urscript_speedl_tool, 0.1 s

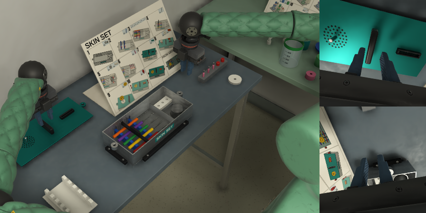R 114 981 1169, -2 100 2, 74 3 -67, 20. L -396 1037 958, 0 100 0, 68 0 74, 32. Camera 1099, 1 71 70, 100 -1 0

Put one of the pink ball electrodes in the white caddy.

speedl(in_tool([0.244, 0.009, 0.010, -0.09, 0.04, -0.03]), a=5) # right
rq_move(208) # right
speedl(in_tool([-0.003, 0.002, -0.003, 0.00, 0.00, 0.00]), a=5) # left
rq_move(181) # left
